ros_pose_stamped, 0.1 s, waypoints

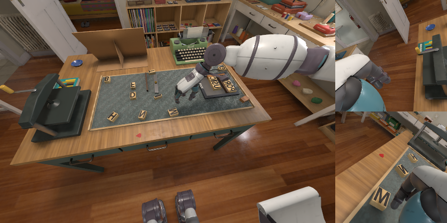R 578 -194 83, 1 -1 -100, -7 100 -1, 33, tips 21 21 153, 22 95 155, 9 55 93. L 369 563 395, 0 1 -100, -88 -48 0, 119, tips 22 14 152, 30 -130 154, 6 -130 154. Base. Camera 219 -16 564, 53 -12 -84, -23 -97 0
right_pose: {position: {x: 0.5780, y: -0.1937, z: 0.0826}, orientation: {x: -0.035, y: 0.999, z: -0.004, w: 0.003}}
right_gripper: {position: 0.0330}
right_thumb: {thumb_x: 0.0212, thumb_y: 0.0213, thumb_z: 0.1529}
right_index: {index_x: 0.0217, index_y: 0.0946, index_z: 0.1546}
right_middle: {middle_x: 0.0089, middle_y: 0.0547, middle_z: 0.0931}
left_pose: {position: {x: 0.3693, y: 0.5629, z: 0.3952}, orientation: {x: -0.860, y: 0.510, z: 0.002, w: 0.002}}
left_gripper: {position: 0.1190}
left_thumb: {thumb_x: 0.0215, thumb_y: 0.0136, thumb_z: 0.1519}
left_index: {index_x: 0.0299, index_y: -0.1296, index_z: 0.1536}
left_middle: {middle_x: 0.0058, middle_y: -0.1302, middle_z: 0.1545}
base: {forward: 0.0000, left: 0.0000, turn_left: 0.000}

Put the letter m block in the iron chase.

right_pose: {position: {x: 0.5571, y: -0.1334, z: 0.0706}, orientation: {x: -0.051, y: 0.999, z: 0.001, w: 0.002}}
right_gripper: {position: 0.0333}
right_thumb: {thumb_x: 0.0213, thumb_y: 0.0211, thumb_z: 0.1529}
right_index: {index_x: 0.0217, index_y: 0.0941, index_z: 0.1546}
right_middle: {middle_x: 0.0089, middle_y: 0.0547, middle_z: 0.0932}
left_pose: {position: {x: 0.3697, y: 0.5631, z: 0.3951}, orientation: {x: -0.860, y: 0.510, z: 0.002, w: 0.002}}
base: {forward: -0.0001, left: 0.0000, turn_left: 0.000}
